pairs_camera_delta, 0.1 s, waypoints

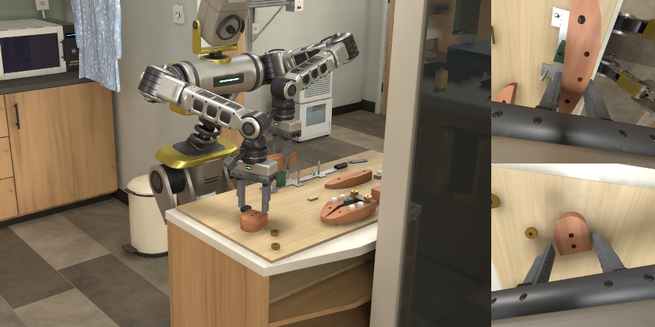R 19 104 1648, 0 94 33, -86 -18 49, 58. L 108 -18 1937, -1 94 33, -63 -26 73, 32. Base. Camera 712, 1 -94 -33

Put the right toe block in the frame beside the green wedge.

R: position x=+0 y=+0 z=+0 | L: position x=+0 y=+6 z=+4 rotation rx=+0.0 ry=+2.4 rz=+0.8 grip=-32 | base forward=+0 left=+0 turn_left=+0.0
